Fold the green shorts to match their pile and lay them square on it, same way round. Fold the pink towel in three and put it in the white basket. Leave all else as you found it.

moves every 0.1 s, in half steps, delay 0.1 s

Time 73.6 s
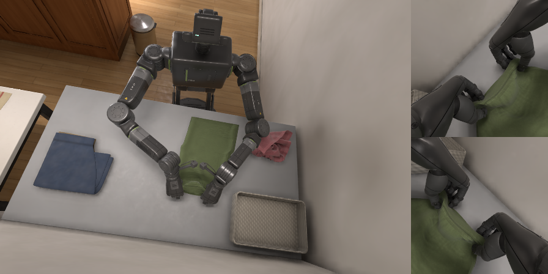C568 R498757278508599509515507401011t515531625i522557627m504557626r487551622l472552609e430707351 L530757273495599511543492590014t514470625i522443626m504439626r487449622l472444609e592722350

R501502507i499497499m500494500 Lt501496499i499508499m500507499l500505500
Rm500493499 Li499508499m500507499l500505500
Rm501493499 Li500508498m500502499
Rt501513497i500492498m501496498 Lt501479494i499510496m501505497r500499500l500501500
Rt503529490i499484494m501493496 Lt503464486i498516492m501509495
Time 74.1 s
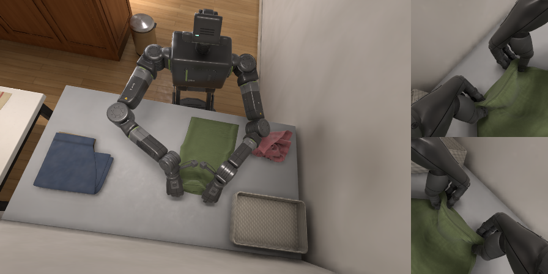C568 R499757279508599509515508401009t515529626i521555626m504552627r487547622l472549609e430707351 L530757274495599511543492590010t516471626i522449626m503443626r488453622l472451609e593722350

Rt505542481i498477490m501489493 L503504503501500499500t505454477i497521489m501512494
Rt505544477i497476488m501488493 Lt505455477i497522489r500502500l501501500
Lm501512494
R498498504i498475488m500487493 L504498504
R498488507i497475488 L504490507499500501500t504458477
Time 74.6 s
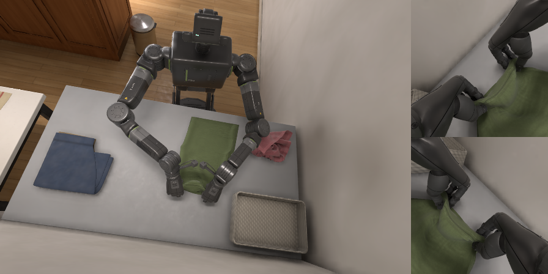C568 R499757279508599509515508401003t516536624i521554626m506553626r487547622l472549609e430707351 L530756274496599511544492590005t517465625i522447626m504444625r487452622l473451609e593722350

R499474511497500500500 L505476512t504458477i497526487
R501460516494498500500 L506462516496500501500
R500452521493498501500m499486493 L506452519494500503500m500512495
R500454524496498501500 L506454522494500503500
R502456523496498501500 L507456523496502501500
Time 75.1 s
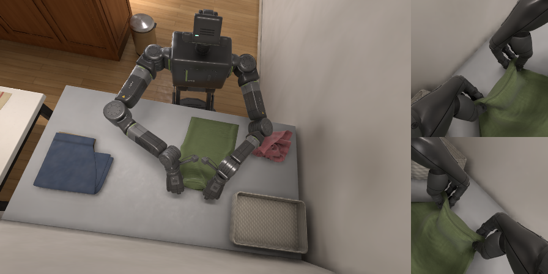C568 R499749282508600506516504401002t516536624i521554626m505552626r487547622l472549609e428704351 L531749277494599508544495590003t516464624i521446627m503446625r488453622l473451609e596721350

R502458523494498500500 L507458523496502501500t505458478
R501458526 L509458525496500501500m502511494
R503458527496500498500 L507460526496500501500
R501458528496500498500 L508460527497500503500
R503460530494500500500 L507460529497500503500t504459477i497529486
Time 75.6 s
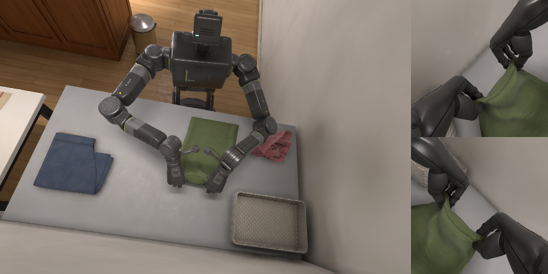C568 R500738288509600501517500401002t517536624i521554626m505552626r487547622l472549609e423699353 L532738284492600504545500589002t517462625i521445627m504446626r488453622l473451609e602719352

R503460530494500500500 L508460530496500501500
R502460533494500500500 L507462532496500501500
R502462533496500498500 L508462533496500501500
R504462534496500498500 L509462535496500501500e525488507
R504464537496500498500 L508464536496500504500e524488508
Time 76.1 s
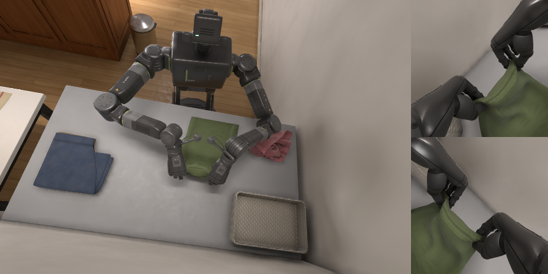C568 R501730295510599497517495402002t517536624i521554626m505552626r487547622l472549609e421696355 L533730291491600500545504589002t517462625i522445627m504446626r488453622l473451609e606717353

R503466540496500501500 L509466537497500503500
R504470534496498501500 L508470533497500503500
R503476527497500500500i497474487 L506478527
R501486516499500499500 L505486517497500500500
R500492508
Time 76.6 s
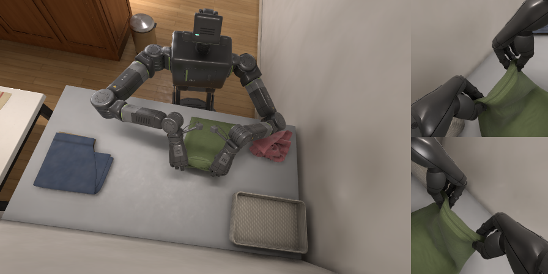C568 R502723303510599493517492402002t517536624i522554626m505552626r487547622l472549609e419692356 L534723298488599497545508589002t517462625i522445627m504446626r488453622l473451609e611715355

L503496503500500500500
hold
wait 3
B498500500
B490501500
L501498501 B477503500
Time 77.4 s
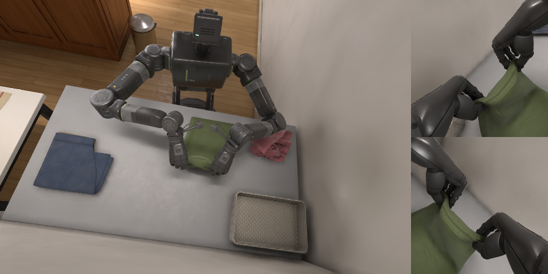C568 R502723304510599494517492402002t517536624i522554626m505552626r487547622l472549609e419692358 L534723299488599497545508589002t517462625i522445627m504446626r488453622l473451609e612715357

B464505500
B453507500
B445508500
B440509500
B438509500
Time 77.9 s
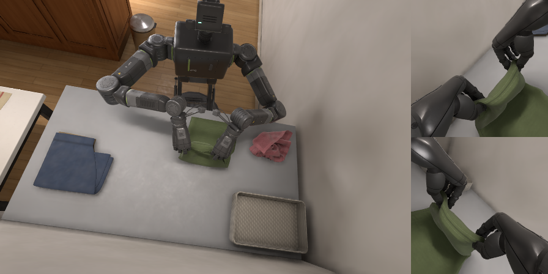C568 R505723324510599493517492402002t517536624i522554626m505552626r487547622l472549609e421692377 L537723319488599497545508589002t517462625i522445627m504446626r488453622l473451609e615715376

B440509499
B445508499
B452507500
B461505500
B473504500
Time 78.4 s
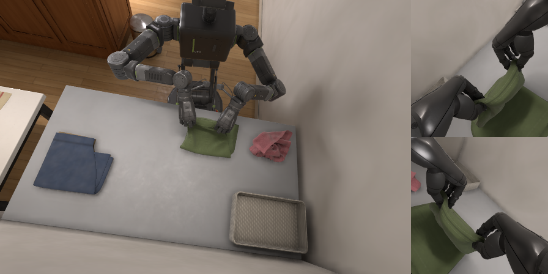C568 R510722358510599493517492402002t517536624i522554626m505552626r487547622l472549609e427692412 L543723353488599497545508589002t517462625i522445627m504446626r488453622l473451609e620715411

B486502500
hold
hold
hold
hold
